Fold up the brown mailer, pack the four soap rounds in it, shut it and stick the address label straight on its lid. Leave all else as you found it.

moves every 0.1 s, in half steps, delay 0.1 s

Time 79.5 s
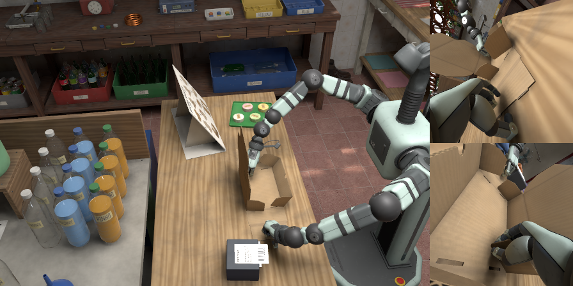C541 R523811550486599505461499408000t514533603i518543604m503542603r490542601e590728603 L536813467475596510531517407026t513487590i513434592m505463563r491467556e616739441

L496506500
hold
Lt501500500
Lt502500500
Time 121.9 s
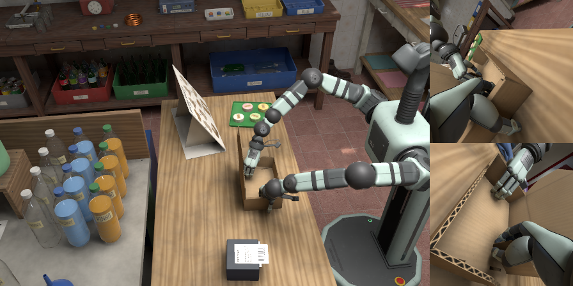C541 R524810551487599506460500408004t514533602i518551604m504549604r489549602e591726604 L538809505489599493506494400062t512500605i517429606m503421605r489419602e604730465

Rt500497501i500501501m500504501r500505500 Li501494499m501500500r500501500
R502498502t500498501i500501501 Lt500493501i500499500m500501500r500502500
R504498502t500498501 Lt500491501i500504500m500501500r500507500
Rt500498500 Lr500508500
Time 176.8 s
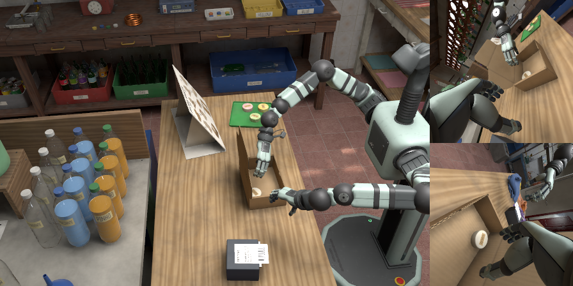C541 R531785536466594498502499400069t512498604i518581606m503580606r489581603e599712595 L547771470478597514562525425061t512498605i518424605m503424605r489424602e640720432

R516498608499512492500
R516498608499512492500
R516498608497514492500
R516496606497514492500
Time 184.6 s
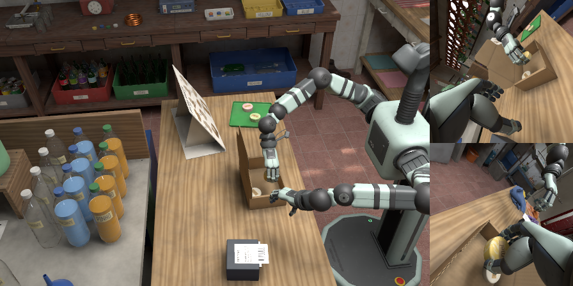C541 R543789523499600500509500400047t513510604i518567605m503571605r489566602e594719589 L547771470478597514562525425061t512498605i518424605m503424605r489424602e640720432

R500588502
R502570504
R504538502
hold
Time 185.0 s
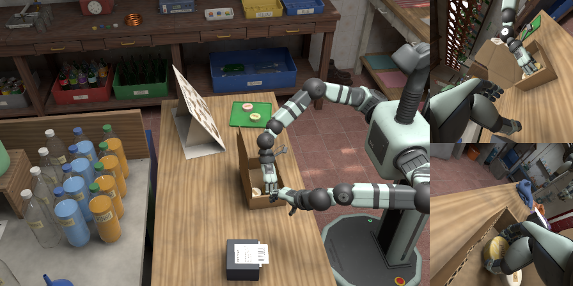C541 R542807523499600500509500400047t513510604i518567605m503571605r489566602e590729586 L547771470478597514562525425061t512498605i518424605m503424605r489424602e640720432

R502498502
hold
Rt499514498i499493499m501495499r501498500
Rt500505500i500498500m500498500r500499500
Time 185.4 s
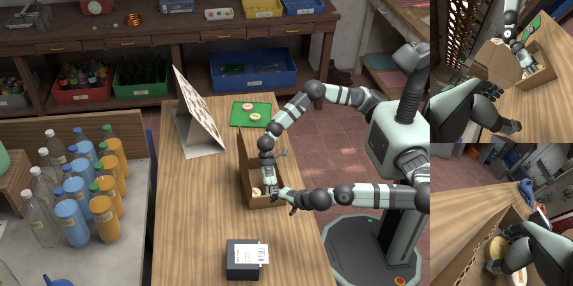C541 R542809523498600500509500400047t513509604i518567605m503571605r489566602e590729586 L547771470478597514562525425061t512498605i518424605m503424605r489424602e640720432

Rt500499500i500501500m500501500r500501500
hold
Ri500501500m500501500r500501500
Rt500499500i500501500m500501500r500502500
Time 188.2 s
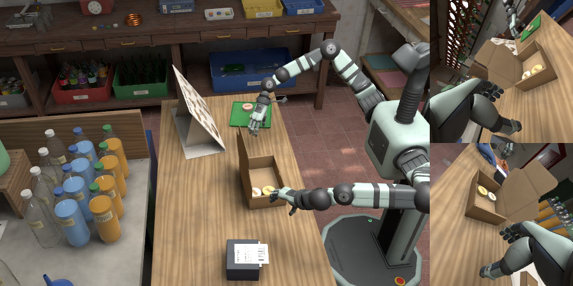C541 R536785597499600500444499417069t512498605i518581605m503580605r489581602e613708630 L547771470478597514562525425061t512498605i518424605m503424605r489424602e640720432

R490498606500528500500
R490498606502528500500
R490498606502526500500
R490496606500528500500
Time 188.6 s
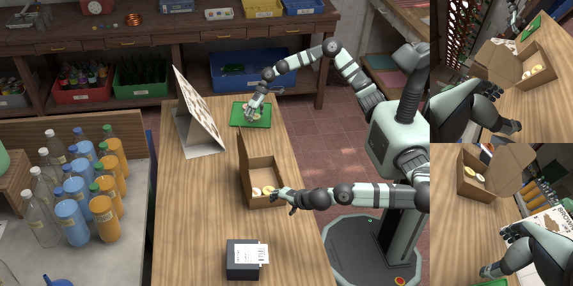C541 R534784620499600500428500430069t512498605i518581605m503580605r489581602e617710637 L547771470478597514562525425061t512498605i518424605m503424605r489424602e640720432

R492498606500528500500
R492498608500528500500
R490502606500528500500t500499500m501501500r500501500
R491510602500526500500
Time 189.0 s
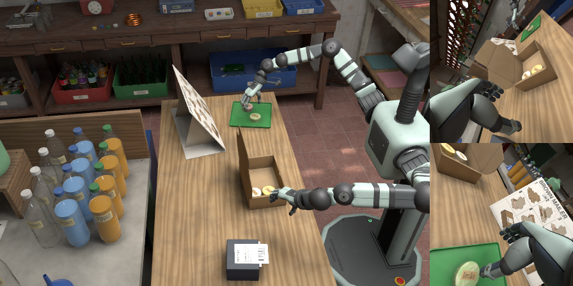C541 R531784643499600500415499447069t512498605i518581605m503580605r489581602e619714643 L547770470478597514562525425061t512498605i518424605m503424605r489424602e640720432

R491522602500526500500t500498500i500501500m500502500r501502500
R489530599500526500500i500502500m500502500
R489534591500524500500r500501500
R495522556502516500500
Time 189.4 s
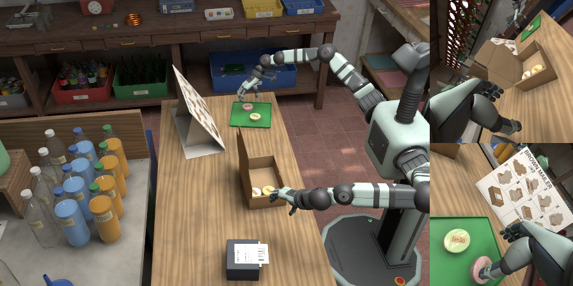C541 R529789665500600499407500464073t512496604i518582605m503582605r490583602e616723648 L547770470478597514562525425061t512498605i518424605m503424605r489424602e640720432

R500506518
hold
R504496496
hold
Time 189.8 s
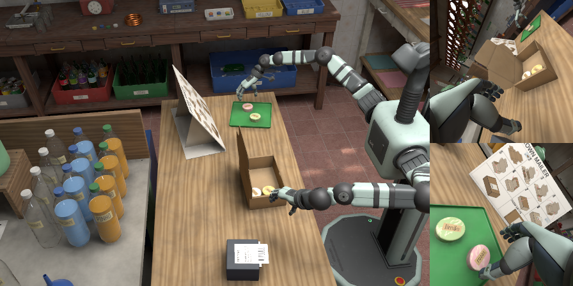C541 R528791670500600500405500468074t512496604i518583605m503582605r489583602e615727649 L547770470478597514562525425061t512498605i518424605m503424605r489424602e640720432

hold
R500540498498500500500
R498578496
R500586498
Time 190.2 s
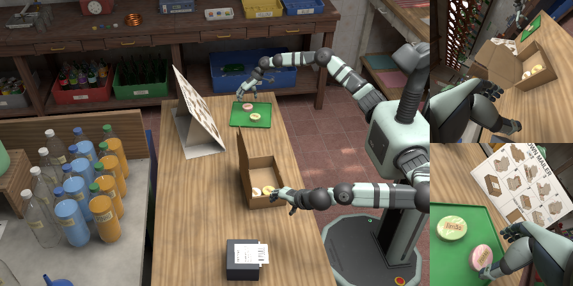C541 R528797670500600500405500468074t512496604i518583605m503582605r489583602e614728649 L547770470478597514562525425061t512498605i518424605m503424605r489424602e640720432

R500564498
R504534498
hold
hold
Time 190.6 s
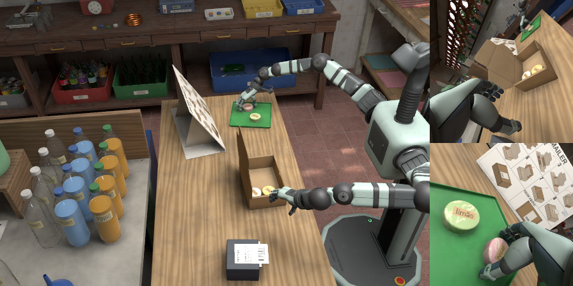C541 R528809670500600499405500468074t512496604i518583605m503582605r489583602e612736651 L547770471478597514562524425061t512498605i518424605m503424605r489424602e640720432

Rt500502500i500498500m500499500r500498500
Rt500505500i500495500m500495500r500495500
Rt500508500i500492500m500492500r500492500
Rt500510500i500490500m500490500r500490500
R502498498t500511500i500489500m500489500r500489500
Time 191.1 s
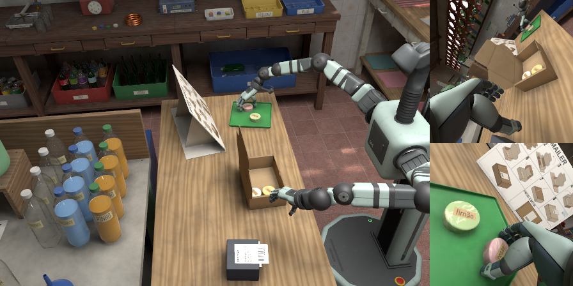C541 R528809669500600499405500468064t512501605i518578605m504578605r489578602e612736651 L547770470478597514562524425061t512498605i518424605m503424605r489424602e640720432

Rt500503500i500498500m500499500r500495500
Rt501509500i500496500m500498500r500495500
Rt501514499i500494500m500496499
Rt501517498i499492499r500498500
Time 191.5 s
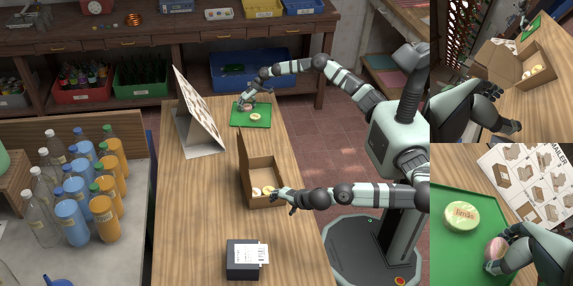C541 R528809669500600500405500468050t513508605i518570605m504572606r489569602e612736651 L547770470478597514562524425061t512498605i518424605m503424605r489424602e640720432

Rt500517497i499491499m500492499r500497500
Ri500490499m500491499
hold
Rt499517497i500491499r501497499
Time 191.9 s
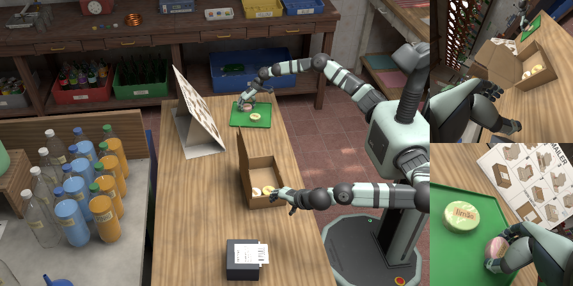C541 R528809669500600500405500468046t514511605i518568605m503571605r489568602e612736651 L547770470478597514562524425061t512498605i518424605m503424605r489424602e640720432

R502490498r501497499
R502454496500498500500
R503416488500496500500
R504404462502490502500
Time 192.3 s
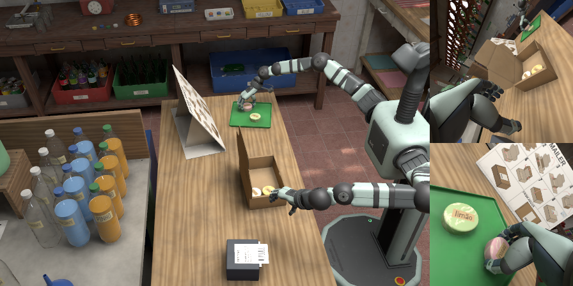C541 R528806669500600499405500468046t513510604i518567605m503570605r489567602e612734650 L547771471478597514562524425061t512498605i518424605m503424605r489424602e640720432

R504418436502482502500
R504436416502476502500
R503452406502472502500e508462479
R502466398502470502500
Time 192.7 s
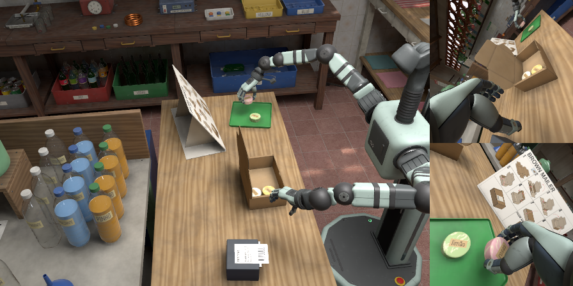C541 R528788657498600500410499457046t513510604i518567605m503570605r489567602e616721646 L547770470478597514562525425061t512498605i518424605m503424605r489424602e640720432

R502478392502468502500
R502488390502468502500
R502492390502466502500
R502494390502466502500
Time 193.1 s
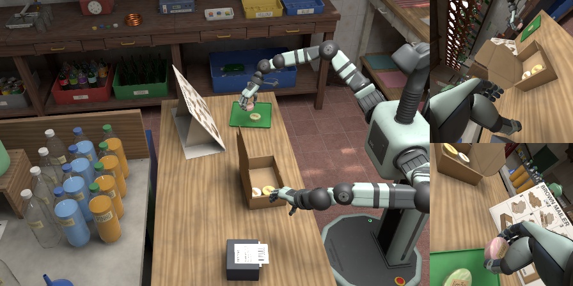C541 R528783635497600501422498437046t513510604i518567605m503570605r489567602e616715641 L547770470478597514562524425061t512498605i518424605m503424605r489424602e640720432

R502496390500468504500
R500496390500468504500
R500496390502466502500
R502496392502466502500
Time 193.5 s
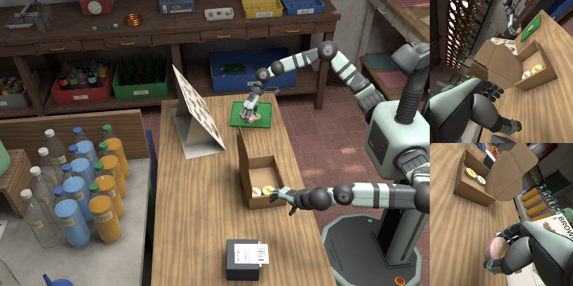C541 R527783611494600501440497420046t513510604i518567605m503570605r489567602e611712633 L547771470478597514562524425061t512498605i518424605m503424605r489424602e640720432

R502496390502466504500
R502494390502466504500
R502494390502466502500
R502496392502468502500
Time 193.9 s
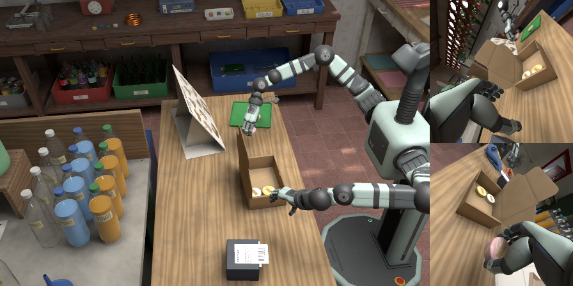C541 R527782587492600501462498407046t513510604i518567605m503570605r489567602e605712623 L547771470478597514562525425061t512498605i518424605m503424605r489424602e640720432

R502496392500468504500
R502496392500468504500
R502496394502466502500
R502502398502468502500
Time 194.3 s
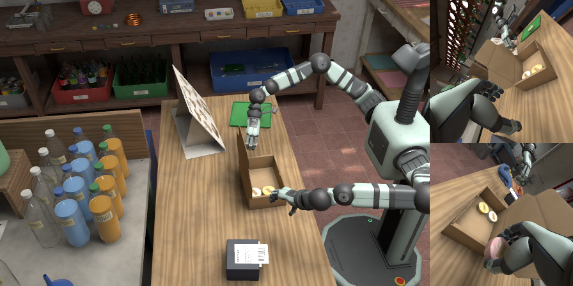C541 R527782564490599500486499401046t513510604i518567605m503570605r489567602e598715611 L547771470478597514562525425061t512498605i518424605m503424605r489424602e640720432

R501512408502472504500
R500536434500480504500
R498562460500486502500
R498584482t498518497m501493499
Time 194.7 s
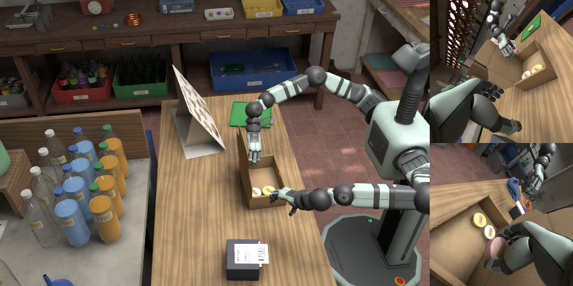C541 R526785544488599499506500400046t513510604i518567605m503570605r489567602e592722598 L547771470478597514562525425061t512498605i518424605m503424605r489424602e640720432

R498592496
R500584502
R502568504
R502538504
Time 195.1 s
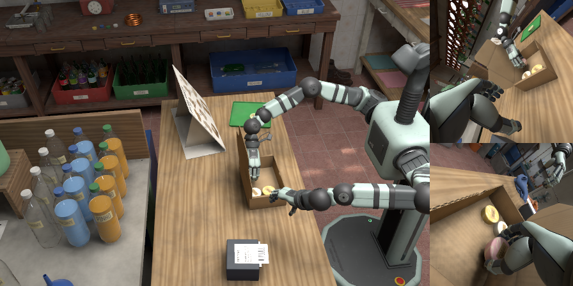C541 R525804541488599499509500400046t512510604i518567605m504571605r489568602e588733595 L547771470478597514562525425061t512498605i518424605m503424605r489424602e640720432

hold
hold
Rt501518498
hold
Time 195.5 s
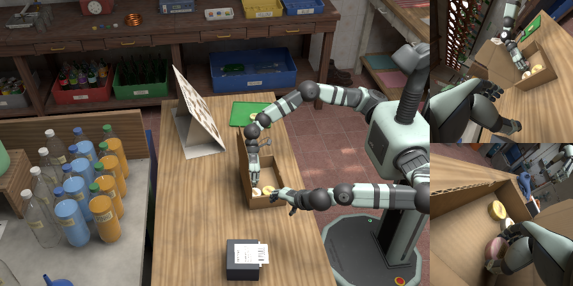C541 R525809541488599499509500400046t512510604i518567605m504571605r489568602e587736594 L547771470478597514562525425061t512498605i518424605m503424605r489424602e640720432

hold
hold
R504498504
hold
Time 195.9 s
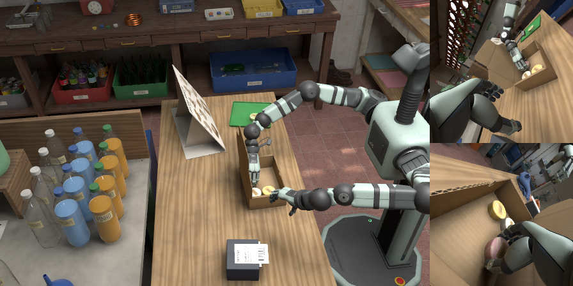C541 R525809541488599499509500400046t512510605i518567605m504571605r489568602e587736594 L547771470478597514562525425061t512498605i518424605m503424605r489424602e640720432

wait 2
Rt500509499i500496499m500496499r500499500
Rt499500500i500499500m500499500r500499500
Rt500499500i500501500m500501500r500501500
hold
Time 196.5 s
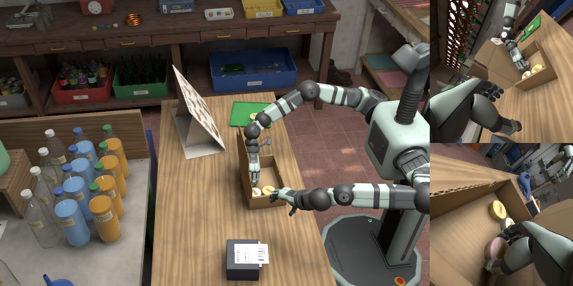C541 R525809542488599499509500400048t512508605i518567605m504571605r489568602e587735595 L547771470478597514562525425061t512498605i518424605m503424605r489424602e640720432

Rt501500500i500501500m500502500r500502500
Rt500499500i500502500r500502500
Rt500495500i500505500m500505500r500505500
Rt500493500i500509500m500507500r500508500
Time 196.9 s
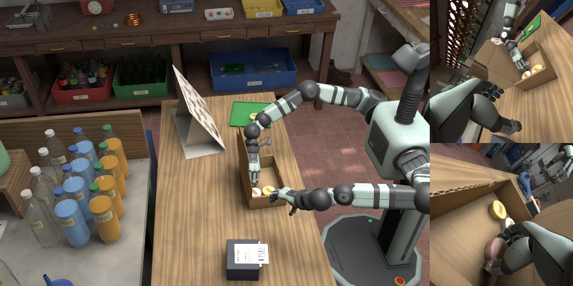C541 R525809542488599499509500400051t513507605i518569605m504573605r489570602e587735595 L547771470478597514562525425061t512498605i518424605m503424605r489424602e640720432

R502500502m500505500r500507500
Rt500497500m500502500
Rm500499500
R504498502i499501500
R504474502t500499500i499502500m499501500r500502500
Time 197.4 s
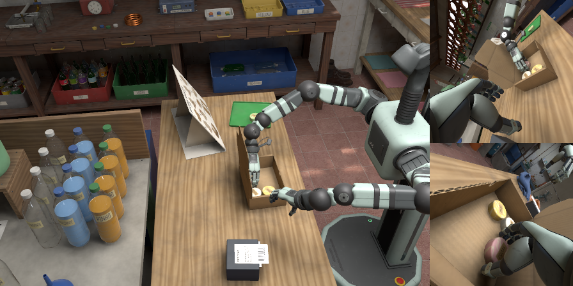C541 R525809542488599499509500400064t512501605i518577605m504578605r489577602e587736595 L547771470478597514562525425061t512498605i518424605m503424605r489424602e640720432

R506428503
R507402509t500498500i500502500m500503500r500503500
R510404521500502500500m500502500
R510426543500506498500
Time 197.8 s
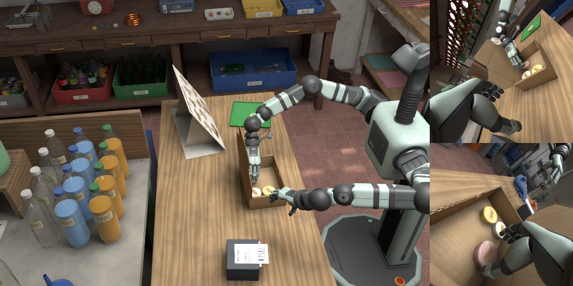C541 R526797542488599499509500400067t512499605i517579605m503579605r489580602e589728596 L547771470478597514562525425061t512498605i518424605m503424605r489424602e640720432

R512452567498510496500t500499500i500501500
R512474589498512496500e522472564
R512488604498512498500
R516494612500514498500
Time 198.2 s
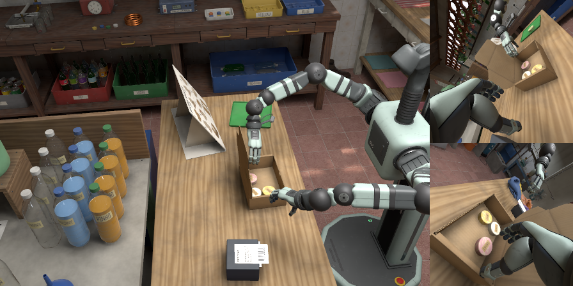C541 R528786555490599499503500400070t512498605i518581605m503580605r489581602e594719606 L547771470478597514562525425061t512498605i518424605m503424605r489424602e640720432

R516498612500516496500
R514498612500516496500
R514498612500514496500
R514496610500514496500
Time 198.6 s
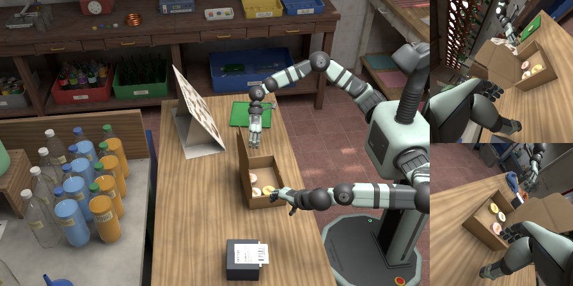C541 R531785579492600500491499400070t512498605i518581605m503580605r489581602e601715620 L547771470478597514562525425061t512498605i518424605m503424605r489424602e640720432

R514498612498514496500
R514498612498514496500
R514498610500516496500
R514498610500516496500
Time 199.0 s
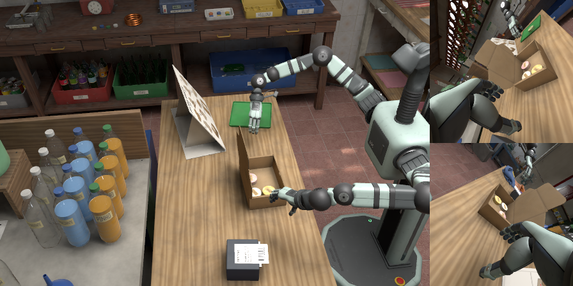C541 R533785603495600499481498402070t512498605i518581605m503580605r489581602e607716631 L547771470478597514562525425061t512498605i518424605m503424605r489424602e640720432

R514498610500514496500
R514504610500514496500m500501500r500501500
R512514608500514496500
R508526605500514496500t500498500i500502500m500502500r500502500
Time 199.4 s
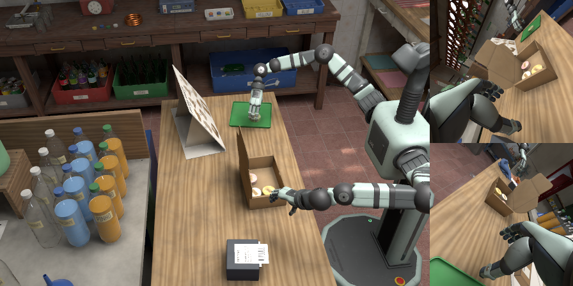C541 R536785626498600500470499405070t512498605i518581605m503581605r489581602e611719640 L547770470478597514562525425061t512498605i518424605m503424605r489424602e640720432

R506536605500516496500
R507530579500512498500
R505514537
hold
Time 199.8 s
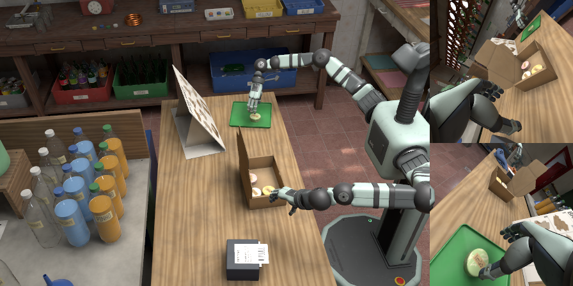C541 R537791647500600499460499408074t512496605i518583605m503582606r489583602e612729647 L547771471478597514562524425061t512498605i518424605m503424605r489424602e640720432

hold
hold
hold
hold
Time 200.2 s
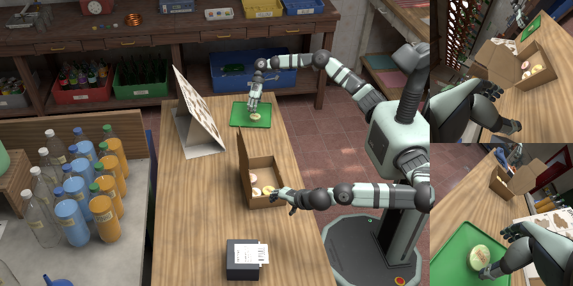C541 R537792648500600500460500408074t512496605i518583605m503582606r489583602e611730648 L547771470478597514562525425061t512498605i518424605m503424605r489424602e640720432

R502498496
hold
R502498496
hold
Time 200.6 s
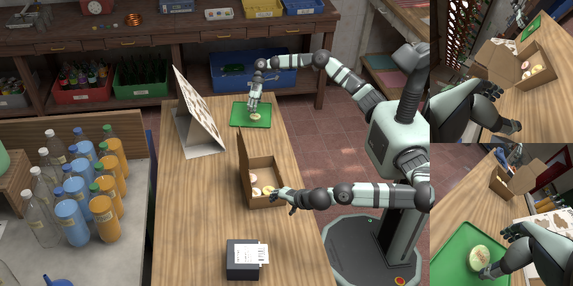C541 R537792648500600500460500408074t512496605i518583605m503582606r489583602e611729647 L547770470478597514562524425061t512498605i518424605m503424605r489424602e640720432

hold
R502538498
R500576496
R500584498
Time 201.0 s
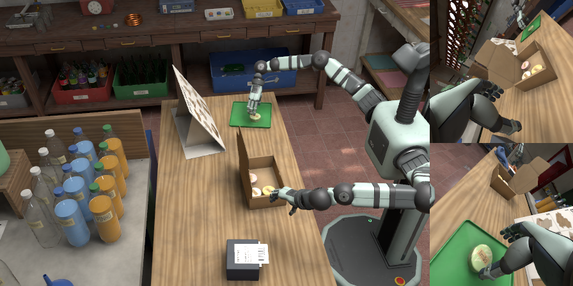C541 R537797647500600500460500408074t512496605i518583605m503582606r489583602e611730647 L547770470478597514562525425061t512498605i518424605m503424605r489424602e640720432

R502564500
R504534500
hold
hold
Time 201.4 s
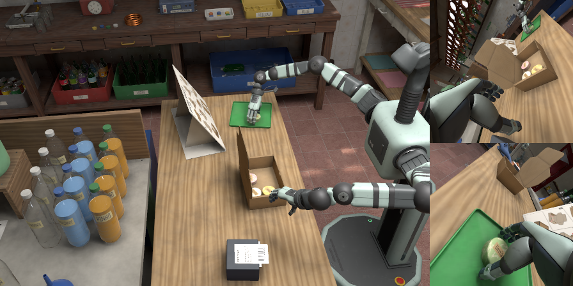C541 R537809648500600500460500408074t512496605i518583605m503582606r489583602e608737648 L547771470478597514562524425061t512498605i518424605m503424605r489424602e640720432

Rt500501500i500498500m500499500r500498500
R502498498t500505500i500495500m500495500r500494500
Rt500508500i500492500m500492500r500491500
Rt500510500i500490500m500490500r500490500
Rt500511500i500489500m500489500r500495500
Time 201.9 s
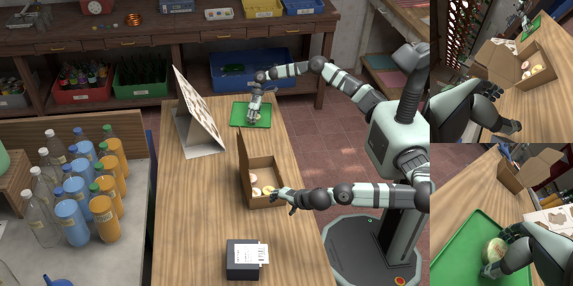C541 R537809647500600500460500408065t512500605i518578605m503578605r489577602e608737648 L547771470478597514562525425061t512498605i518424605m503424605r489424602e640720432

Rt500502500i500498500m500499500r500495500
Rt501508500i500496500m500498500r500494500
Rt501514499i500494500m500497499
Rt501517498i500491499m500495499
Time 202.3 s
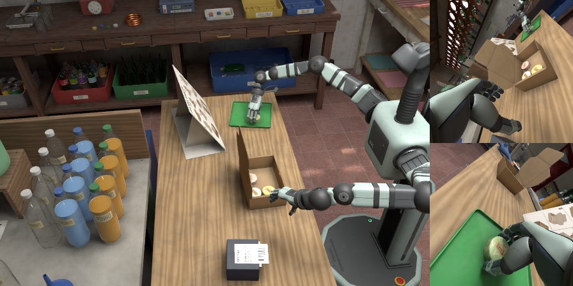C541 R537809647500600500460500408051t513507605i518570605m503572606r489569602e608737648 L547770470478597514562524425061t512498605i518424605m503424605r489424602e640720432

Rm500494499
Rt500517498i500489499m500491499r501497500
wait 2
R502454496
R503412488
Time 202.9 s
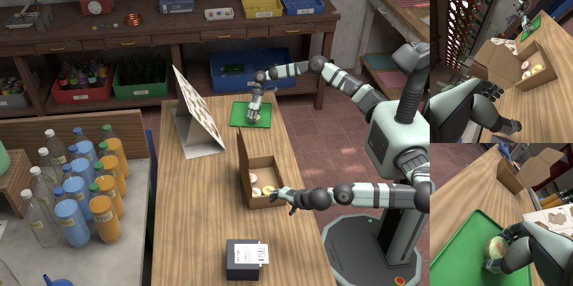C541 R537809647500600500460500408047t513509605i518568605m503570605r490566602e608737648 L547770470478597514562525425061t512498605i518424605m503424605r489424602e640720432

R506402462502496500500 L504498498
R510420435502492500500
R510436415500488500500
R507450404500486500500
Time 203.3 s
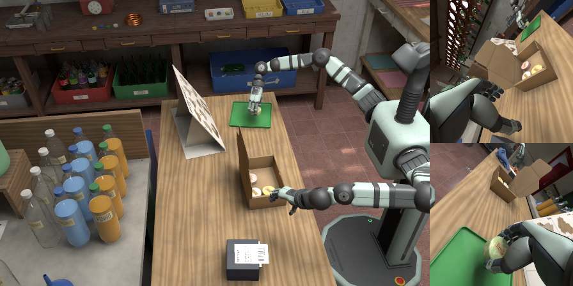C541 R538791640500600500463500407047t513509605i518567605m503570605r490566602e611725645 L547770470478597514562525425061t512498605i518424605m503424605r489424602e640720432

R506466398500486500500
R506480392500486500500e495470467
R506490390500484500500t499518497i499491499m501493499e491478467
R506492390500484502500e484482460
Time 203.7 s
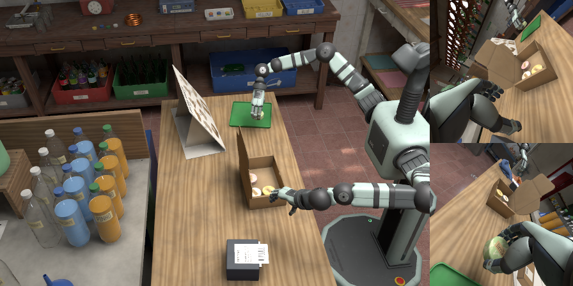C541 R539784619500600501472501404047t513509605i518567605m503570605r490566602e612715637 L547771470478597514562524425061t512498605i518424605m503424605r489424602e640720432

R506494390500484502500
R506496390498484500500
R504494390498486500500
R504496392500486502500
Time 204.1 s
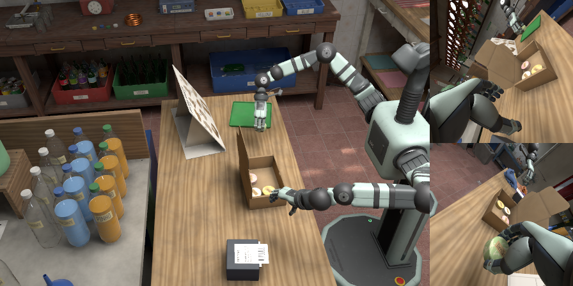C541 R539783595499600501484501401047t513509605i518567605m504570605r490566602e609711628 L547771470478597514562525425061t512498605i518424605m503424605r489424602e640720432

R506494390500484502500
R506494390500484500500
R504494390500484500500
R504496392498486502500
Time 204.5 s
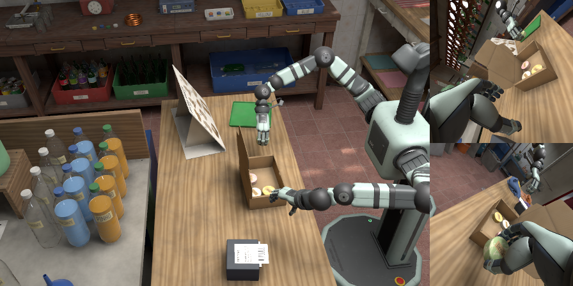C541 R540782571499600501495501400047t513509605i518567605m504570605r490566602e604710617 L547771470478597514562525425061t512498605i518424605m503424605r489424602e640720432

R506502398498486502500
R504512410500488500500
R502536434500490500500
R500562458
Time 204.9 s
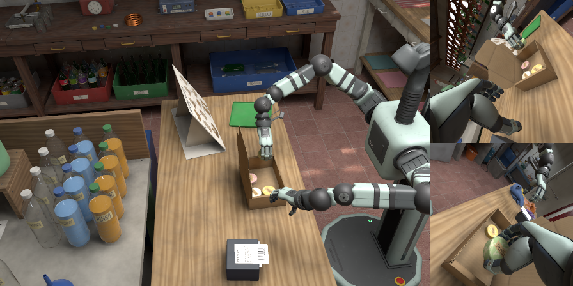C541 R540783549499600501506501400047t513509605i518567605m504570605r490566602e598713605 L547771470478597514562525425061t512498605i518424605m503424605r489424602e640720432

R498584482
R498594496
R500586504
R502568504
